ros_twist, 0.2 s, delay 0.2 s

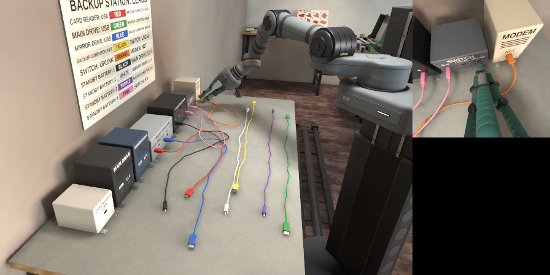R 356 -681 53, 58 -46 -67, -23 -88 41, 18. Base. Camera 900 618 552, -35 -82 -45, -92 39 1

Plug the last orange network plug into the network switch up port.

twist: {linear: {x: 0.025, y: -0.014, z: -0.004}, angular: {x: 0.00, y: 0.00, z: 0.00}}
gripper: {position: 0.000}
cmd_vel: {linear: {x: 0.000, y: 0.000}, angular: {z: 0.00}}
